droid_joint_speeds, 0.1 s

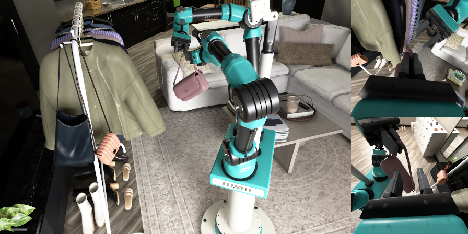R joints -26 5 93 52 83 75, 383 -28 937, -32 89 -34, 86 42 29, 36. L joints -54 -17 119 112 -36 58, 314 44 941, 87 -40 -27, -42 -91 -1, 6. Camera -84 1087 1360, 35 -75 -56, -92 -38 -7

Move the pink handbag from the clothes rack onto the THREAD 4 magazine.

[-0.16, 0.01, 0.15, 0.03, -0.23, -0.03, 0.62, 0.00, 0.01, 0.00, 0.00, 0.00, 0.00, 1.00]
